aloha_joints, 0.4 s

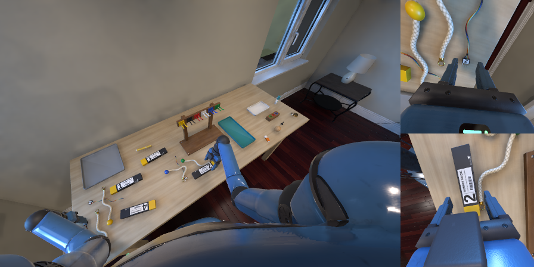R joints 7 10 80 19 -98 -110, 475 -192 914, -9 33 -94, 97 25 0, 76. L joints 56 17 71 0 -87 -31, 333 594 897, 0 0 -100, -42 91 0, 43. Torso joints 845. Base. Camera 103 -20 1764, 60 -16 -79, -26 -96 0
[0.983, 0.289, 1.236, 0.001, -1.522, -0.545, 0.46, 0.121, 0.179, 1.398, 0.329, -1.708, -1.924, 0.81, 0.845, 0.000, 0.000, 0.000]

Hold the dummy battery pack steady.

[0.983, 0.289, 1.236, 0.002, -1.522, -0.545, 0.46, 0.111, 0.184, 1.378, 0.327, -1.686, -1.930, 0.81, 0.845, 0.000, 0.000, 0.000]
